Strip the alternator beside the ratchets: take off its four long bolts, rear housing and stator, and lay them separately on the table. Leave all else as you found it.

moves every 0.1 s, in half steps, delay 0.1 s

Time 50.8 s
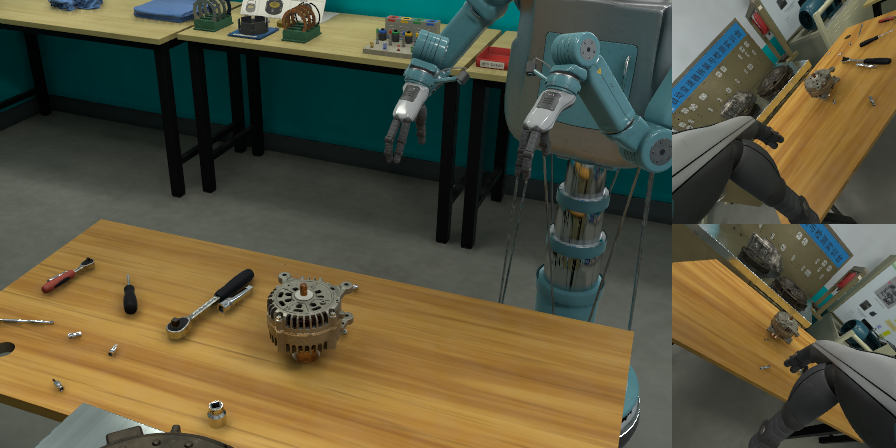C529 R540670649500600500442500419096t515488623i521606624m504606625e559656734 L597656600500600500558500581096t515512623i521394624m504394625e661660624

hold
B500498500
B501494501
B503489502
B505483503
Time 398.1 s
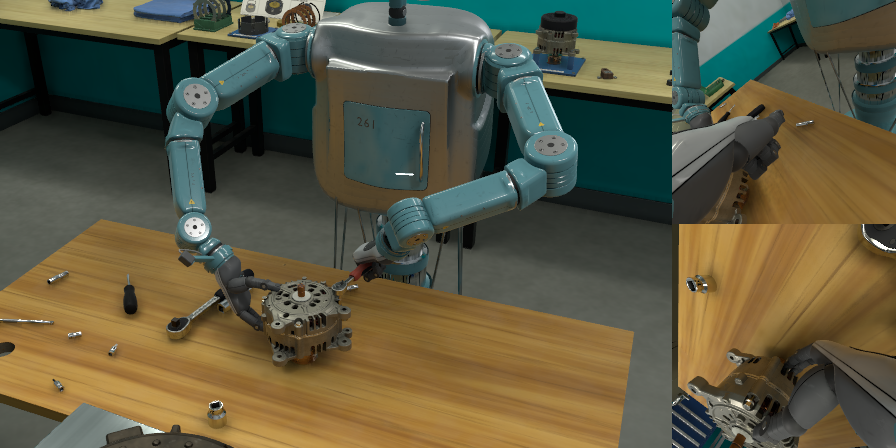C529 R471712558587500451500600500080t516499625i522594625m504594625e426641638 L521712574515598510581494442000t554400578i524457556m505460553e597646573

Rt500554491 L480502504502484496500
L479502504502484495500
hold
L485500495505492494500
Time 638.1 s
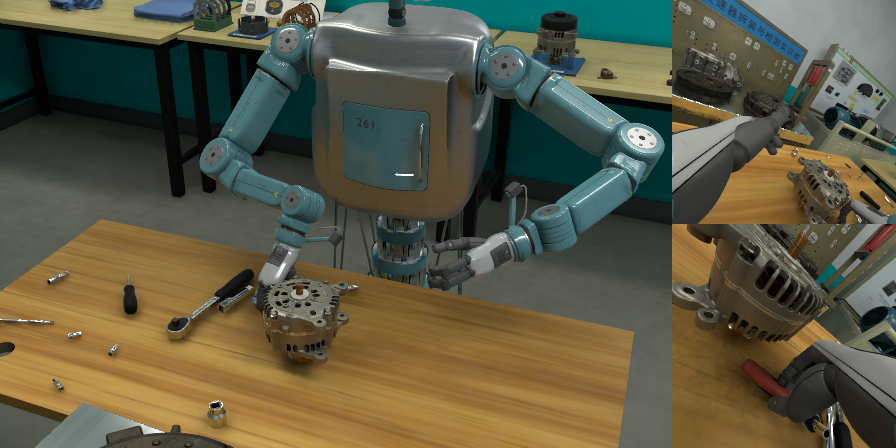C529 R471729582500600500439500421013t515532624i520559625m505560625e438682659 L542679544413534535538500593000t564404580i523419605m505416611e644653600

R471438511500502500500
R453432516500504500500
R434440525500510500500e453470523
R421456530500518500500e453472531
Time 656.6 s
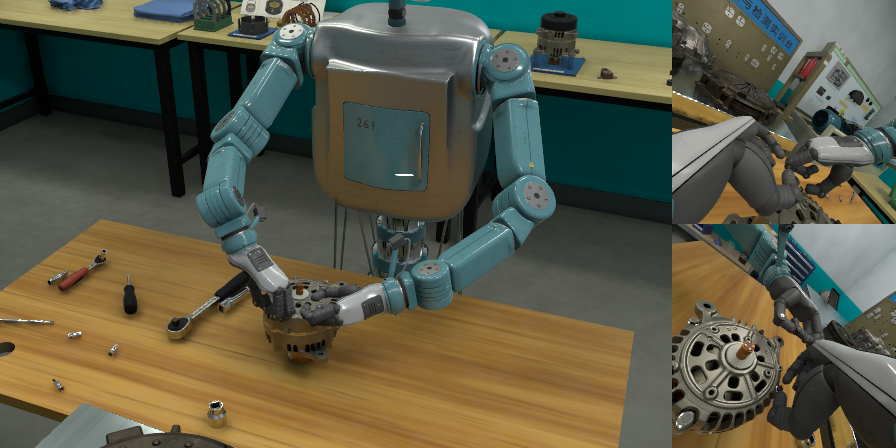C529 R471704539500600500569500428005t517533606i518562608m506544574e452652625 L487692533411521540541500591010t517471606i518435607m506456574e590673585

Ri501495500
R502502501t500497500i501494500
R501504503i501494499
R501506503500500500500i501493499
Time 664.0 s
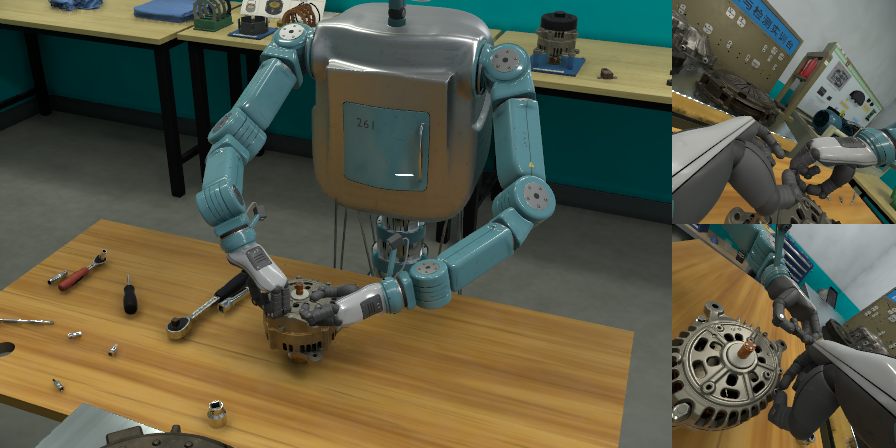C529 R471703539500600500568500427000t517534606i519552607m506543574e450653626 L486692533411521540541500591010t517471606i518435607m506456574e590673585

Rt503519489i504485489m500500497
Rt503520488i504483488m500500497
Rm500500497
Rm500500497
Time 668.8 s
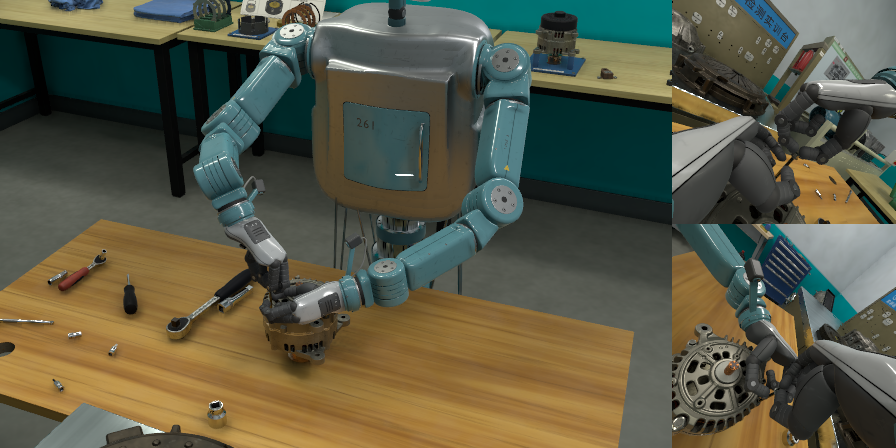C529 R471690539500600500568500427000t517535607i519553608m507545563e447649626 L468696541411521540541500591002t517466606i518440608m506457574e576675589

Lt500503500i500505500
Li500505500
Lt500501500i500500499
Lt501496498i501502498m500500499
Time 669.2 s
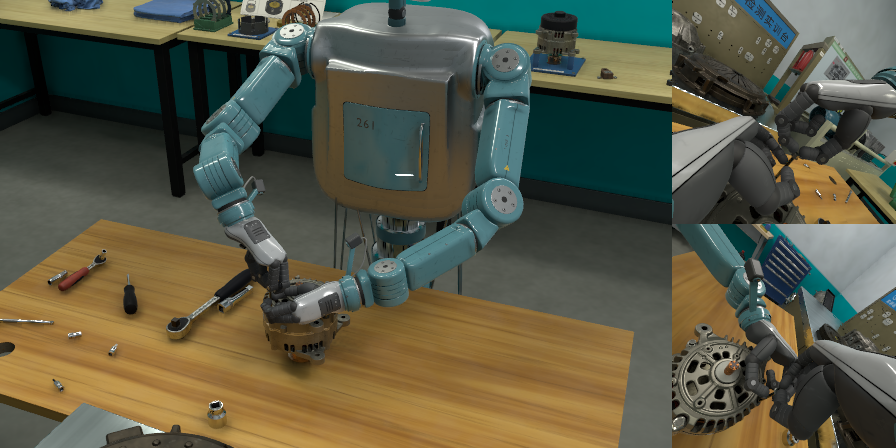C529 R471690539500600500568500427000t517535607i519553608m507545563e447649626 L468696541411521540541500591001t517467606i519446608m506457574e576675589

Lt500498500i500502500m499500500
Lt500495500i500503501m500500501
Lt500498500i500501500m500500501
Lt501494497i501504497m500500498
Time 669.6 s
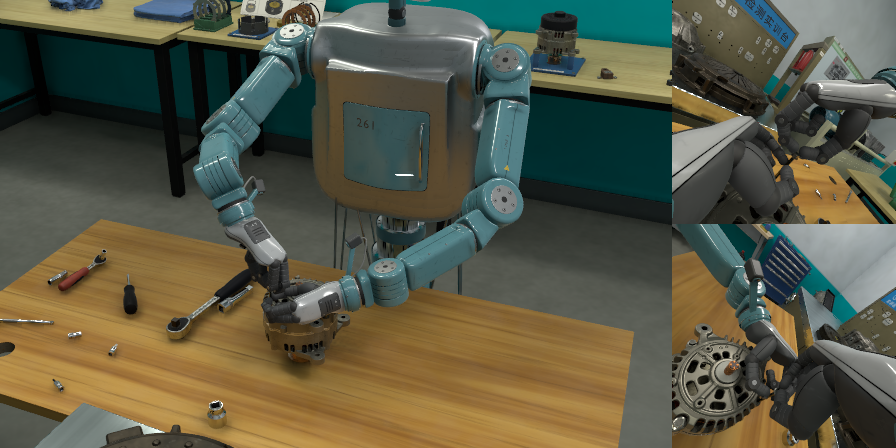C529 R471690539500600500568500427000t517535607i519553608m507545563e447649626 L468696541411521540541500591000t517465607i519448608m506457574e576675589

Lt502491494i502507494m500500497
Lt501491495m500500497
Lt501490495i501508495m500500497
Lt501491496i499508496m500500497
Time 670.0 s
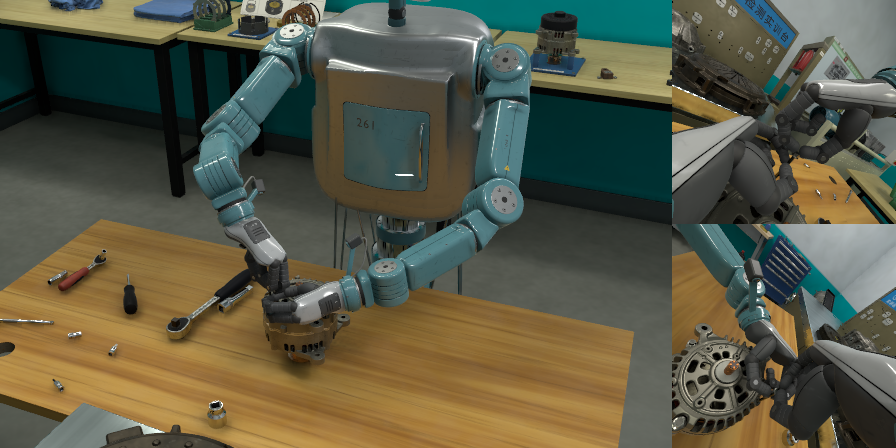C529 R471690539500600500568500427000t517535607i519553608m507545563e447649626 L469696541411521540541500591000t518463605i522449606m506457571e576675589

Lm500500497
Lm500500497
Lm500500497
hold
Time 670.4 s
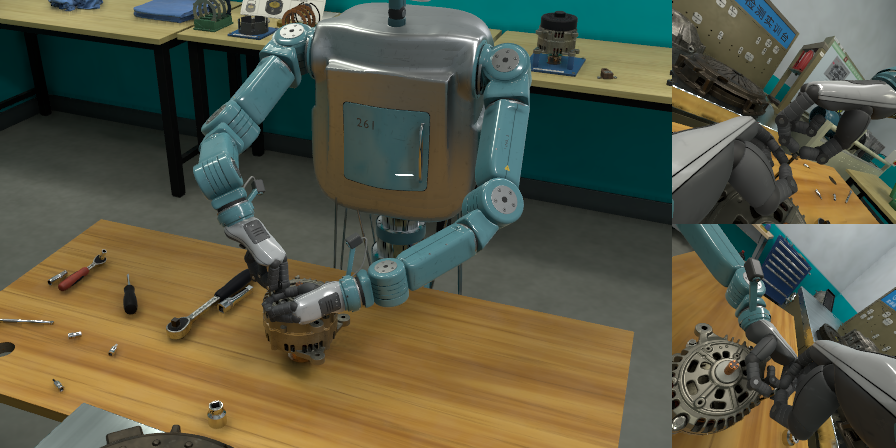C529 R471690539500600500568500427000t517535607i519553608m507545563e447649626 L469696541411520540541500591000t517463605i519449607m506457567e576675589

Lm500500497
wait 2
Rt501511494i502490494 Lm500499498
Rt501500500i500499500
Rt500499500i500501500
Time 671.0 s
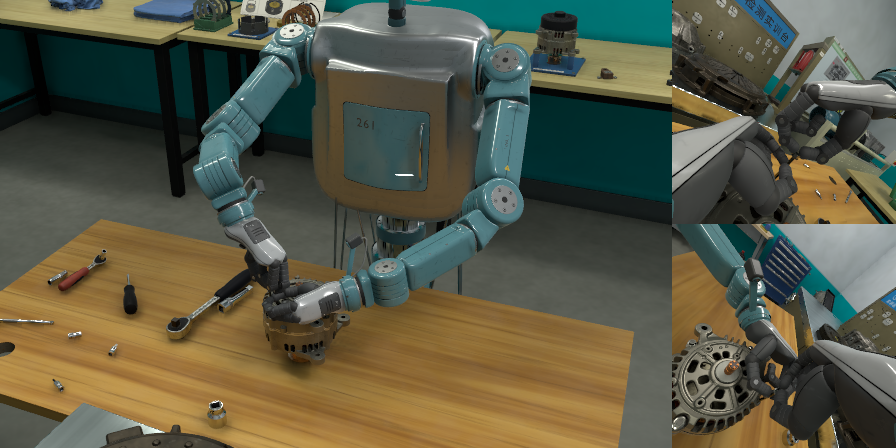C529 R471690539500600500568500427000t517535607i519552608m507545563e447649626 L469696541411520540541500591000t517463605i519449607m506456563e576675589

Rt500498500i500502500
Rt500497500i500503500
Rt500497499i499504500
Rt500495499i499508500m500499504
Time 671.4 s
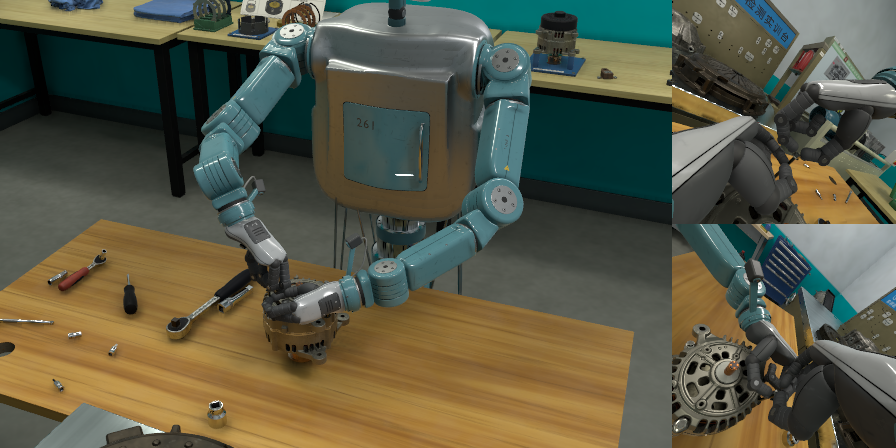C529 R471690539500600500568500427003t517532608i519555608m507544563e447649626 L468696541411520540541500591000t517462605i519449607m506456563e576675589

Rm500500506
Rt501500500m500500507
Rt501503500i500501500m499500506 Lt502490496i502509494m500499500
Rt501504500m499499505
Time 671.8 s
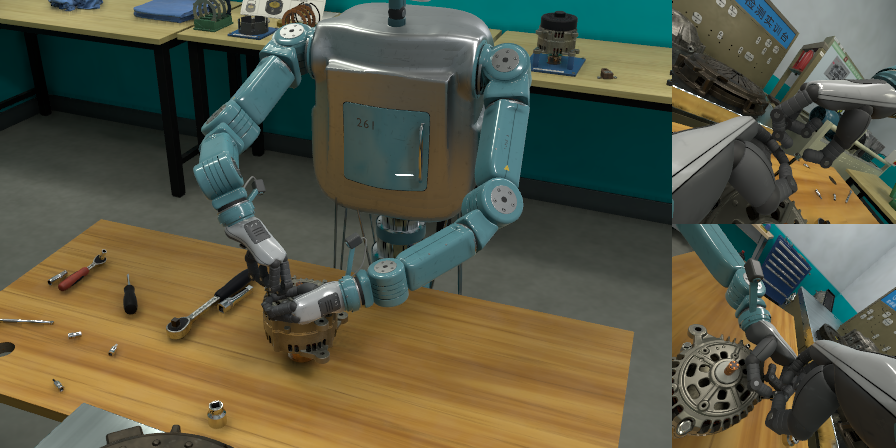C529 R471690539500600500568500427009t517529607i518562608m507544570e447649626 L468696541411521540541500591000t517462605i519449607m506456563e576675589

R500498500
Rm500500502
Le495506506
Le491514516
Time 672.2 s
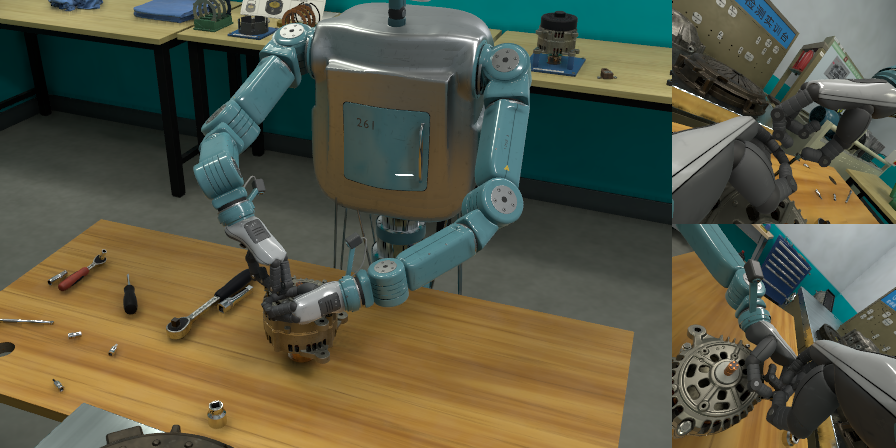C529 R471690539500600500568500427005t518532607i518562608m506543574e447649626 L468696541411521540541500591000t517462605i519449608m506455563e576675589

Le487518520
R500500500 L500500500e484518521
Le483518523
R500498500 Le481516522
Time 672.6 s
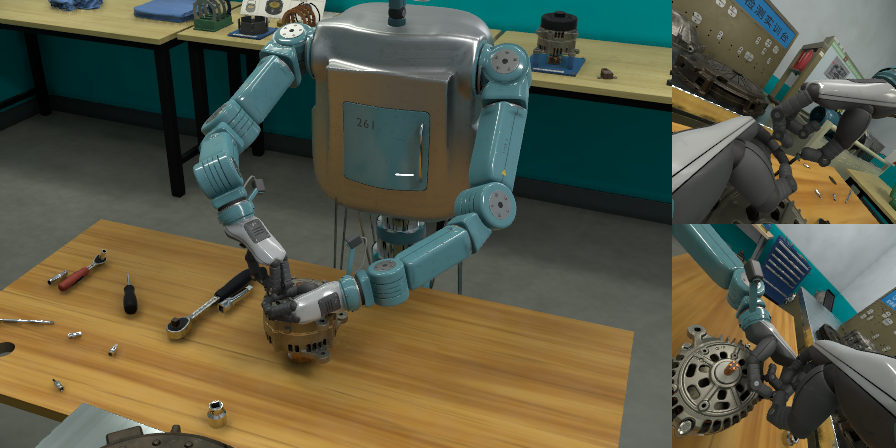C529 R471690539500600500568500427005t518532607i518562608m506543574e447649626 L468696541411521540541500591000t517462606i519449608m506455563e573678592

R497490501
R495480502 L500498500
R487468505 L500490500
R479458508 L500478500
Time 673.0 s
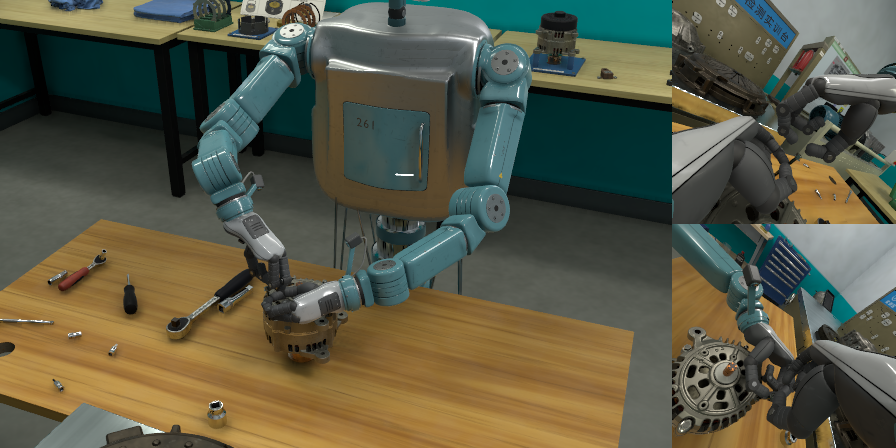C529 R470687540500600500568500427005t518532607i518562608m506543574e447648626 L468696541411521540541500591000t517462606i519449608m506455563e571680595

R472452514 L503466499
R471454516500504500500 L505460498499500497500
R479464512500512500500 L516462494495500491500
R492476507500520500500 L529468489494500484500
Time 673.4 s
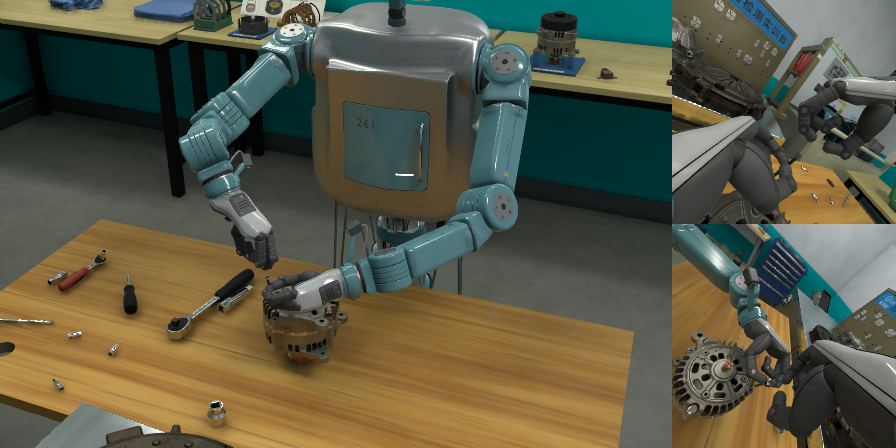C529 R464678542500600500566500425005t518532607i518562608m506543574e442645627 L469689541411522540541500591000t517462606i519449608m506455563e574679593

R510492502500528500500 L548480482491500476500e549482474
R522504499500534500500 L561490477487500470500
R528508497501538498500 L569496474484500467500
R529508498501538498500e498508504 L570496472483500464500
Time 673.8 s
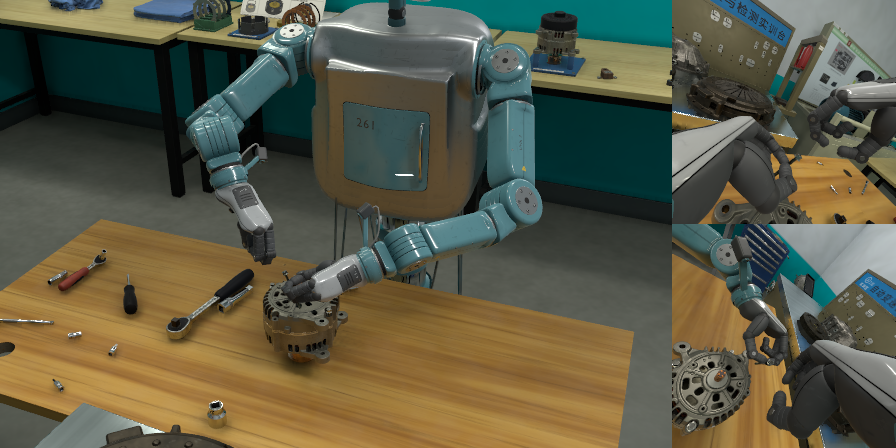C529 R467677543500600500549500413005t518532607i518562608m506543574e439647630 L480686536417541537540500592000t517461606i519449608m506455563e585675587

R529508498500538500500 L567500473485500465500
R528508497500538500500 L564506474485500465500
R530508496500538500500 L561518477485500465500
R530510496500538500500 L558526478483500464500
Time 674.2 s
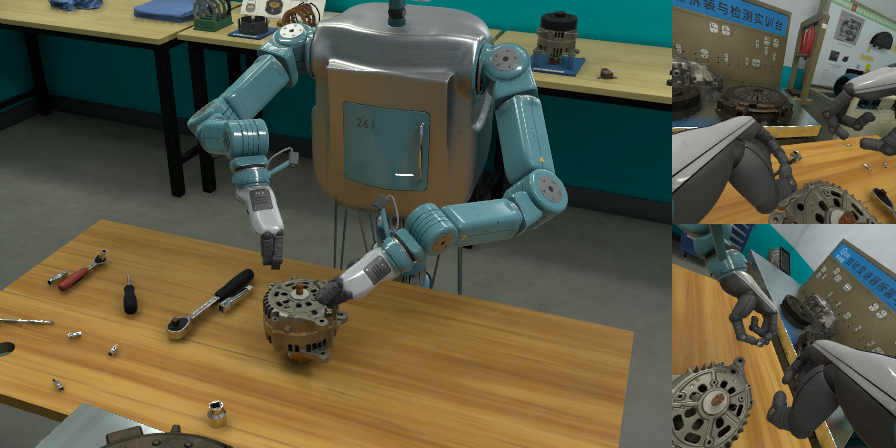C529 R473678542500600500523500403005t518532607i518562608m506543574e439649630 L495688531430565530540500592000t517462606i519449608m506455563e595669583

R529510498500538500500 L555540481484500462500
R529508498500538500500 L550548481485500465500
R528508497500538500500 L548554482485500465500
R530508496500538500500 L548556482485500465500
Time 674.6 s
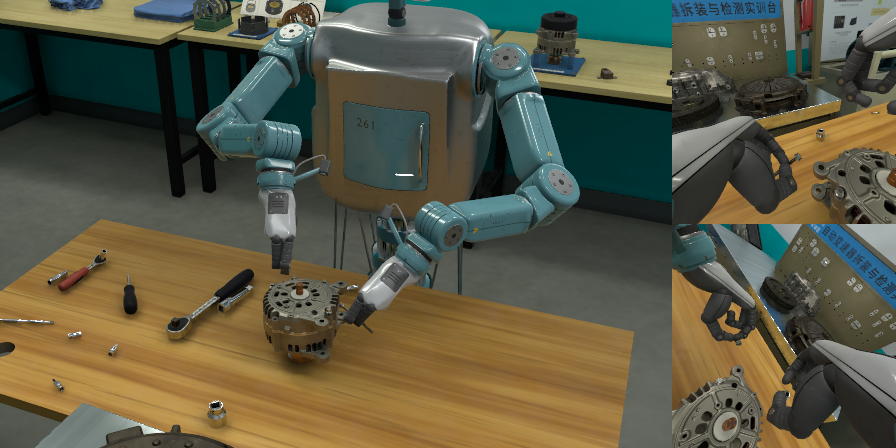C529 R479680542500600500495500400005t518532607i518562608m506543574e444651628 L507697526450584521539500592000t517462606i519449608m506455563e599665581

R529508498500538500500 L548554482486498463500
R528508497500538500500 L548554482484498462500
R528510497500538500500 L548554482483500464500
R530508496500538500500 L548556482485500465500
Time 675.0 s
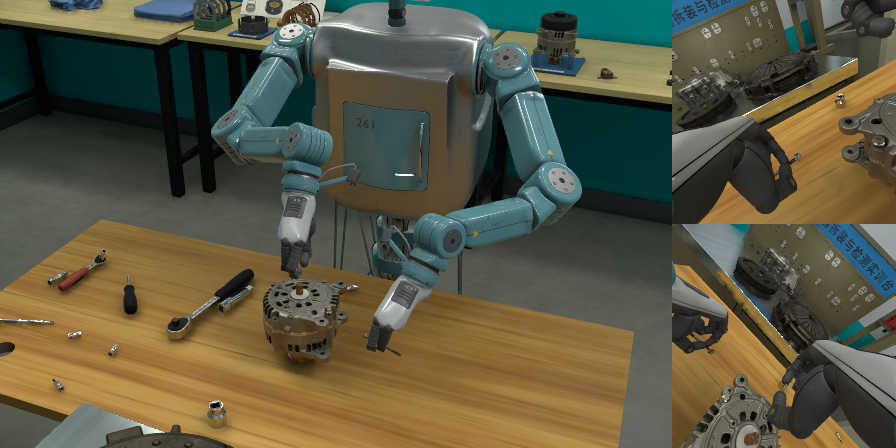C529 R485682541500600500468500405005t518532607i518562608m506543574e452651624 L518709522474596511539500592000t517462606i519449608m506455563e600665581

R530508496500538500500e544484480 L548556482485498465500
R528508497500538500500e541474481 L545558483485498465500
R525508498500536500500e540472483 L537558486487500470500
R525506498500530500500e540474485 L526558490489500475500
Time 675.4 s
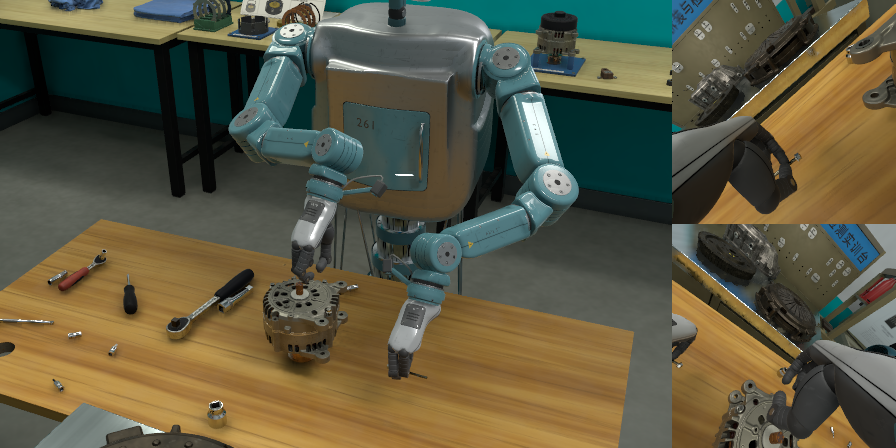C529 R491684541500600500443500418005t518532607i518562608m506543574e462649620 L529722518499600501538500593000t517462606i519449608m506455563e599666581

R518506499500522500500e530480487 L515554496492500483500
R510504498500516500500e521486492 L505548498494500489500
Re511492496 L500538500
L500528500499500497500
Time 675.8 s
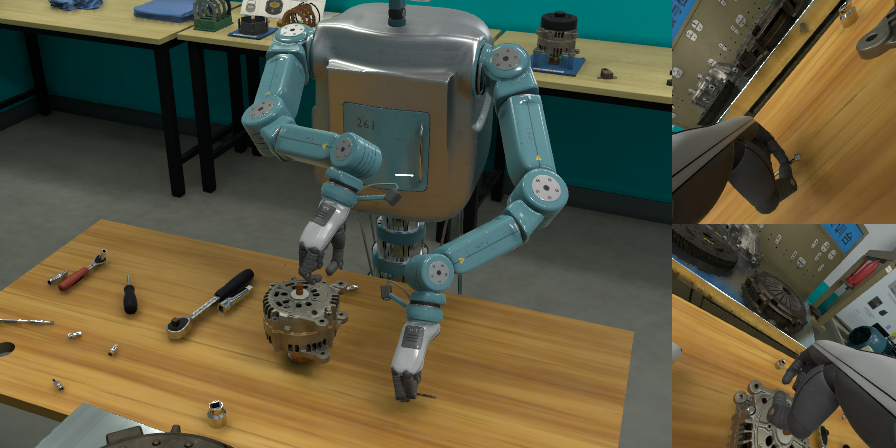C529 R494685540500600500431500428005t518532607i518562608m506543574e468644618 L532733517511599496538500593000t517462606i519449608m506455563e596669582

R502500501 L500516500
L500510500
hold
hold
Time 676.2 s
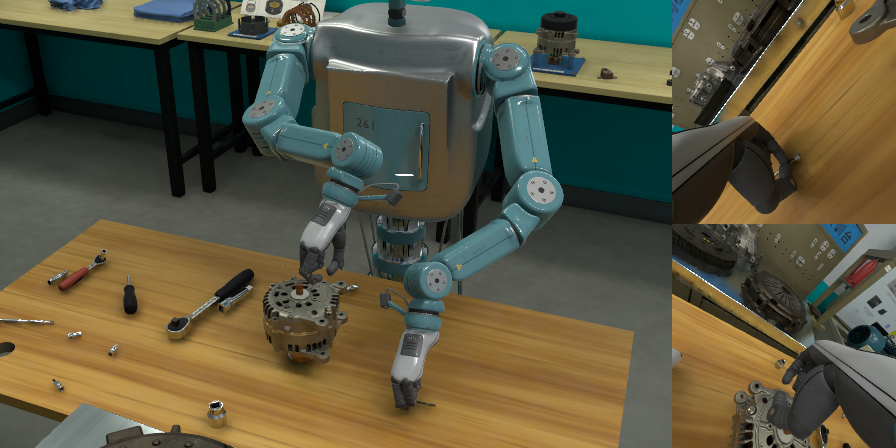C529 R495685540500600500431500428005t518532607i518562608m506543574e469644618 L532736517511599495538500593000t517461605i519449608m506455563e594670583

hold
Lt501496498i501505497
Lt501500500i500501500
Lt500501500i500499500
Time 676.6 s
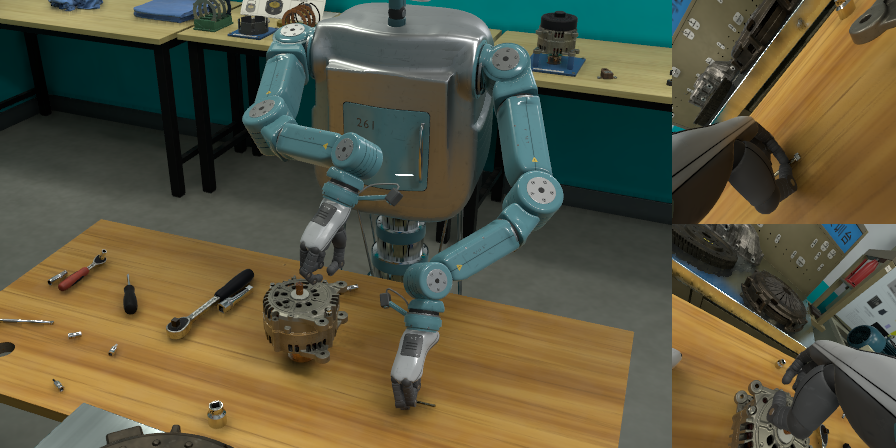C529 R495685540500600500431500428005t518532607i518562608m506543574e469644618 L532736517511599495538500593000t517462606i519449608m506455563e594670583

Lt500502500i500498500
Lt500502500i500497500
Lt500503500i500497500
L500500500t500508500i499490500m500501504
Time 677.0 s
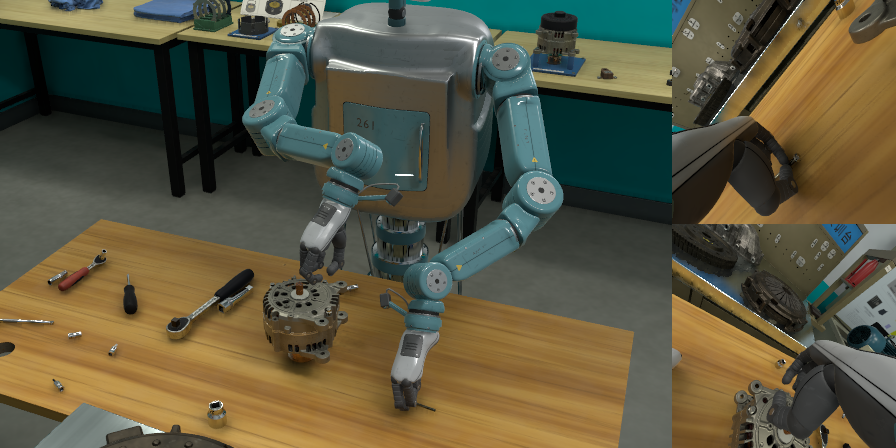C529 R495685540500600500431500428005t518532607i518562608m506543574e469644618 L532736517511599495538500593000t517464606i519446608m506455563e594670583

Lt500508502i498490500m500502507
Lt500504501m500502507
Lm500500506
Lm500500505
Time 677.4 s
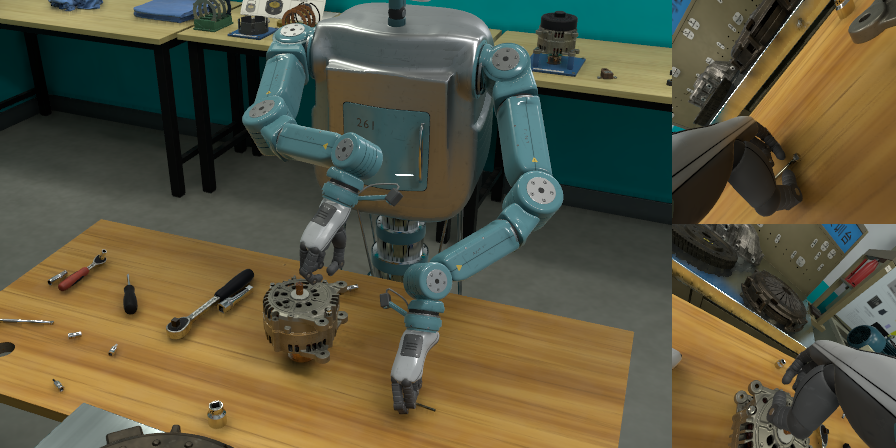C529 R495685540500600500431500428005t518532607i518562608m506543574e469644618 L532736517511599495538500593010t517471607i518436608m506457570e594670583

hold
hold
L500496500
L500490500
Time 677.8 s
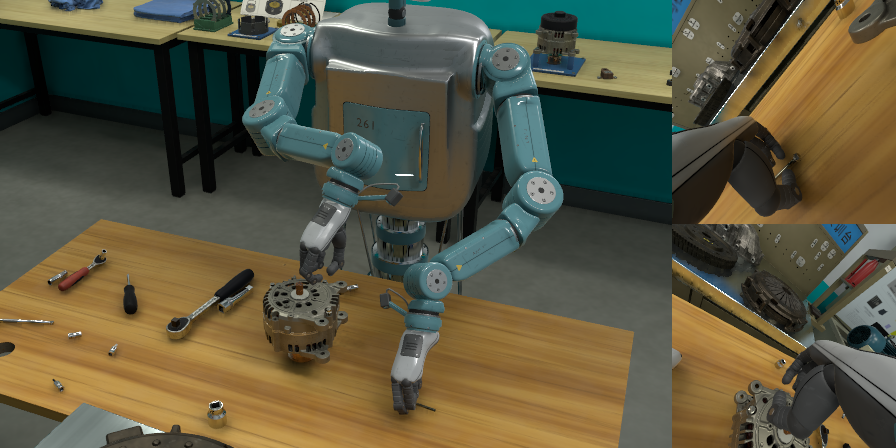C529 R495685540500600500431500428005t518532607i518562608m506543574e469644618 L532736517511599495538500593009t517471607i517436608m506457574e594670583

L500480500
L501470503501498503500e517486492
L499460506502498510500
L499458513504496520500
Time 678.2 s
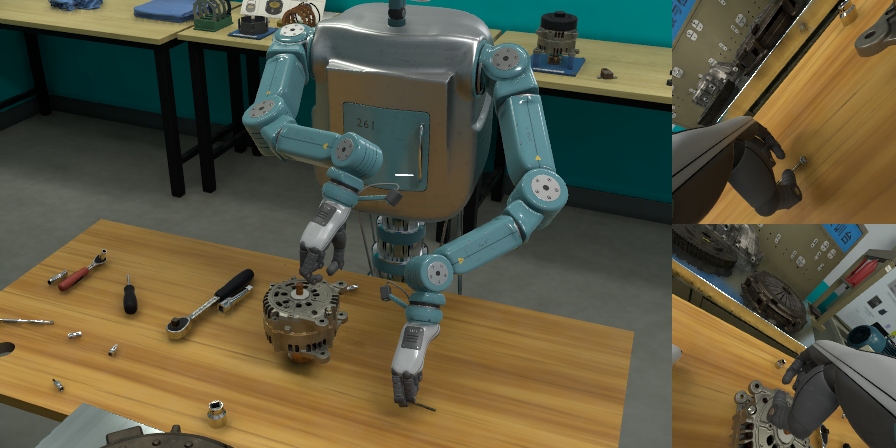C529 R495685540501600500431500428005t518532607i518562608m506543574e469644618 L532731517509599496537500593009t517471607i517436608m506457574e596669582

L498460519507496527500
L498462523509496533500
L500464524510494537500
L499464526510494537500
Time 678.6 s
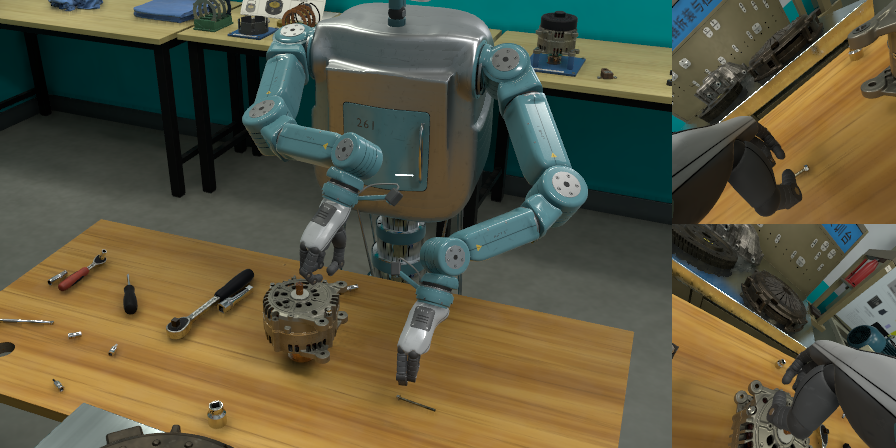C529 R495685540501600500431500428005t518532607i518562608m506543574e469644618 L531722521489599501534503594009t517471607i517436608m506457574e605668583

L499464526510494537500
L497466525510494537500
L497466525510494537500
L497466525509494539500
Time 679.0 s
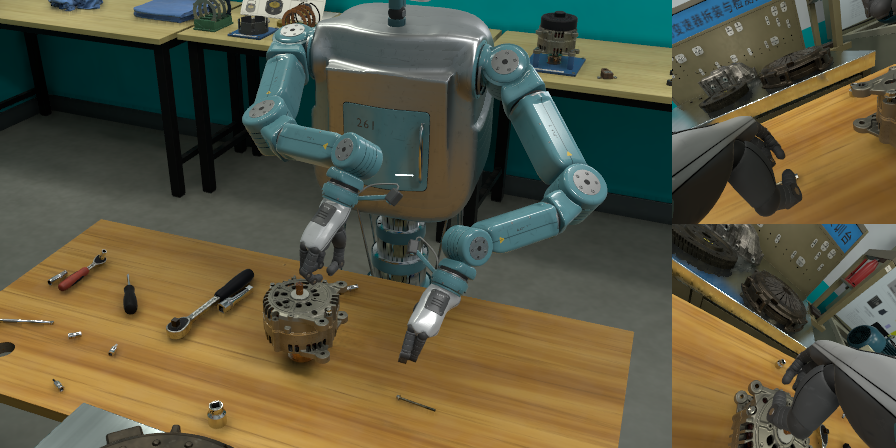C529 R495685540501600500431500428005t518532607i518562608m506543574e469644618 L530715527462592506528506596009t517471607i517436608m506457574e615669587

L499466526509496539500e540500523
L498468528510496537500e538500522
L497468527510494537500e533504524
R500506500500498500500e494494499 L495468526510494537500
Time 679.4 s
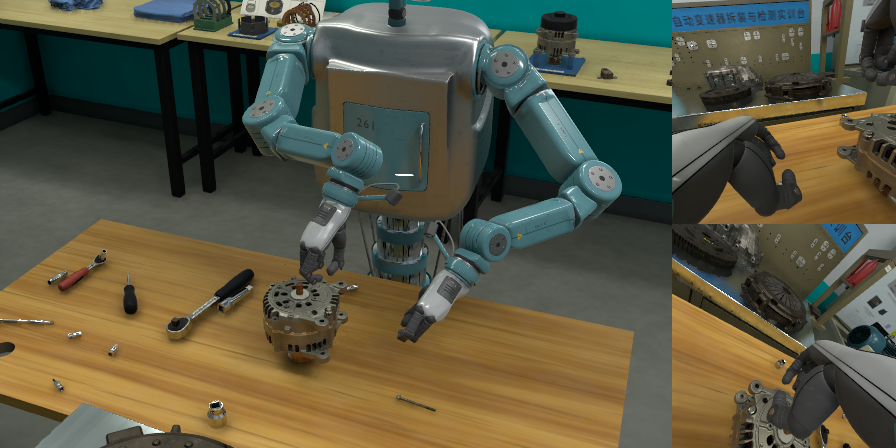C529 R495685540501600500431500428005t518532607i518562608m506543574e469644618 L528707533438578509523507597009t517471607i517436608m506457574e623669592

R501514503500492500500e487494501 L496468524510494537500
R504524506500486500500e480502504 L494472524510494537500
R506534507500484500500e478506505 L488476521509494539500
R505544504500484500500e480506504 L482482516507494538500
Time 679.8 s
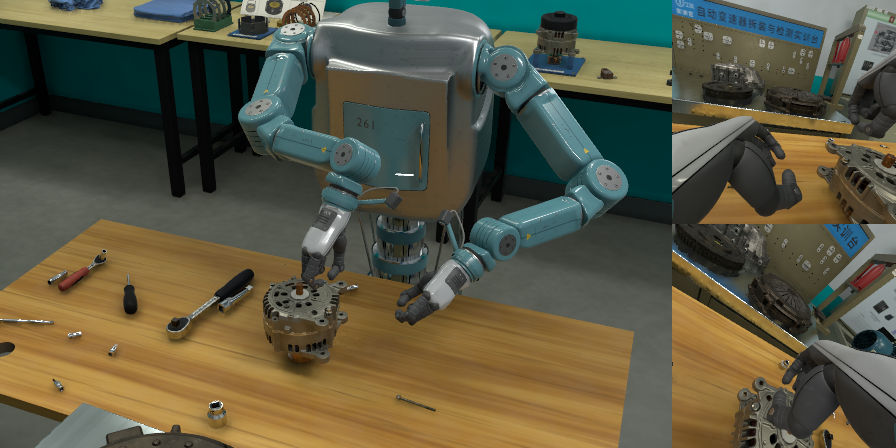C529 R495688541500600500436500423005t518532607i518562608m506543574e466643618 L526700538419558511517506598009t517471607i517436608m506457574e628671598

R503548503500488500500e485504504 L474490510508494536500
R503542503500492500500e492506503 L469494506510494537500
R502534501e501510503 L465496504509496539500
R500528500e503510503 L465496504508496536500
